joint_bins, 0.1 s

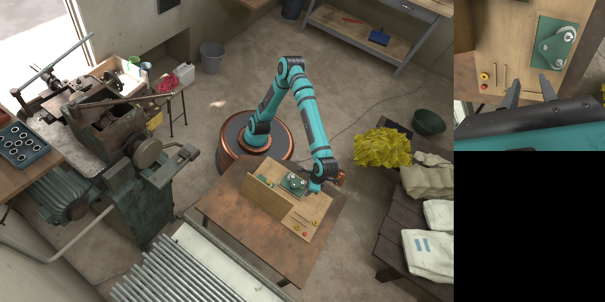R joints -47 6 97 1 77 -66, 506 477 926, -1 1 -100, -92 -38 1, 38. Base. Camera 1303 383 2077, -52 -25 -82, -58 80 13

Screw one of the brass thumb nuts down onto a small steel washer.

130 134 121 128 130 112 89 128 128 128
